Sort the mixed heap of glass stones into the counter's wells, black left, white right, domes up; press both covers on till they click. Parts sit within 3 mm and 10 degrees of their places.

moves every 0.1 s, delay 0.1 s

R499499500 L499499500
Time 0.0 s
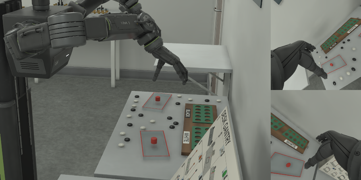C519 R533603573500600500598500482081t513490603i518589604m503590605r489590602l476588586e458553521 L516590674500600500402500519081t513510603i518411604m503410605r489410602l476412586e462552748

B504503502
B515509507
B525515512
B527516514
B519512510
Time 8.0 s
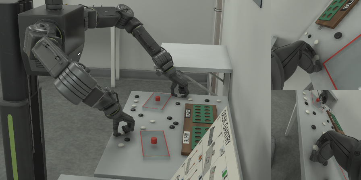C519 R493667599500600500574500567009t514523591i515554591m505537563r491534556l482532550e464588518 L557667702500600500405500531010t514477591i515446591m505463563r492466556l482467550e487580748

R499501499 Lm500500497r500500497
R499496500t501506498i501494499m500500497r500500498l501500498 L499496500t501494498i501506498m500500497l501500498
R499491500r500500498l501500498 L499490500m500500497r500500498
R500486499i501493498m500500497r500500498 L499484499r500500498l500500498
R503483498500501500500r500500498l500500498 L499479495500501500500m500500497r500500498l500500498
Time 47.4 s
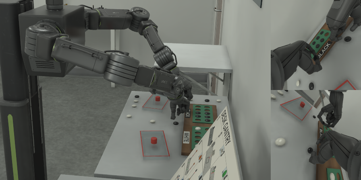C519 R546660625500600500547500588017t514519591i514560592m506537562r492534556l482533550e493587550 L557654654499600500407499537009t515476590i515447591m506462553r492465548l482465543e506580728

L543508496500481499500e515509468
L523507498500483498500e510507477
L507506499501489498500
L501506500
hold
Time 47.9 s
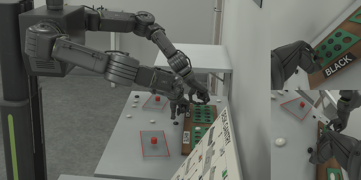C519 R546660625500600500547500588017t514519591i514560592m506537562r492534556l482533550e493587550 L572656652500600500401500514009t515476591i515447591m505462553r492464547l482465543e511583716

hold
hold
Lt500496498i501505498
Lt500498498i500503499
Lt500499499i500502500m500501501r500501501l500501501
Lm500501502r500501502l500501502
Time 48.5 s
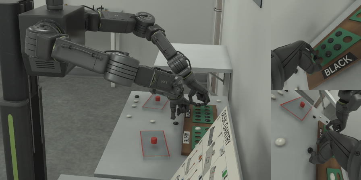C519 R546660625500600500547500588017t514519591i514560592m506537562r492534556l482533550e493587550 L572657652500600500401500514009t515476591i515447591m505462553r492464547l482465543e512583715

hold
R499500501 Lt500498499i501505499m500500502
hold
Lt500497498i501505498
Lt500496498l501500500
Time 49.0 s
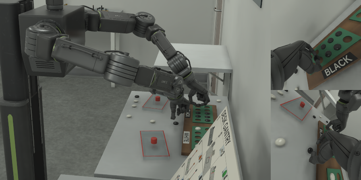C519 R546660625500600500547500588017t514519591i514560592m506537562r492534556l482533550e493588550 L572657652500600500401500514009t515476591i515447592m505463555r492465549l481466545e512583715

hold
Lm500500499
hold
R498505499 L499502500r500500499
R498515498e500509504 L499506501t500495498l500500499
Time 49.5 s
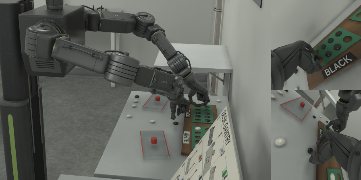C519 R546660625500600500547500588017t514519591i514560592m506537562r492534556l482533550e493588550 L572657652500600500401500514009t515477591i515448592m506463555r492465549l482466545e512583715

R498522498t500505500i500495500e500513506 L499509501m500500499
R499521499e500514507 L499510500i501505498
R499515500i501495500e500509505 L499509500t500497499i500503499
Ri501494500 L499507500t500500499i499500500m500500501l500500501
R498503500500500500500t500499500 L499504500t500501500i500499500m500500501
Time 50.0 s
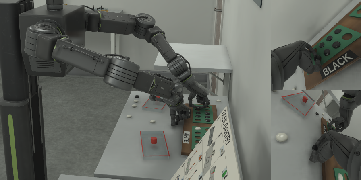C519 R546667625500600500547500588010t514523591i514555592m506537562r492534556l482533550e493592552 L572661653500600500401500514009t515477591i515448592m506463554r492465548l482466544e512585715

R498502499t500499499i500499499 Lt500502500i500498500
Rt500503498i500498498m500500498r500500498l500500498 L499497499t500503500i500497500
Rt501506498i501496498m500500497 L499491499t500503500i500497500
R498498499r500500497l501500498 L502483506500498500500t499503500i499494500m500501503r500501502l500501502
R498493499t501505499i501494499m500500497l501500498 L506474518500494500500m500500505r500502503
